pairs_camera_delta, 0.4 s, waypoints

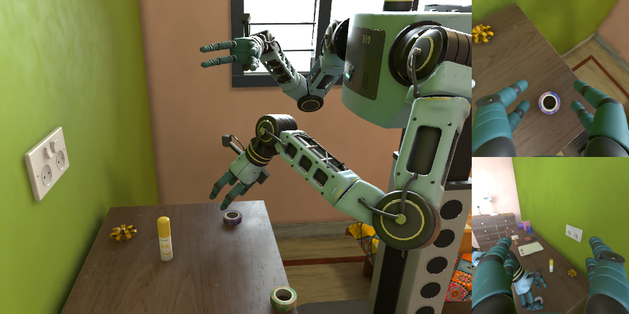R -17 -242 889, -43 42 -80, -90 -16 39, 112, tips 19 -66 131, 19 66 131, -19 66 131, -19 -66 131. L -17 89 896, -47 66 59, 53 -33 78, 67, tips 19 41 131, 19 -41 131, -19 -41 131, -19 41 131. Camera 504, -1 -92 -39

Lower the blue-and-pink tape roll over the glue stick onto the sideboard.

R: rotation rx=+0.0 ry=+0.0 rz=+0.1 | L: position x=-2 y=+49 z=+19 grip=+1 thumb thumb_x=+0 thumb_y=+0 thumb_z=+0 index index_x=+0 index_y=+0 index_z=+0 middle middle_x=+0 middle_y=+0 middle_z=+0 ring ring_x=+0 ring_y=+0 ring_z=+0
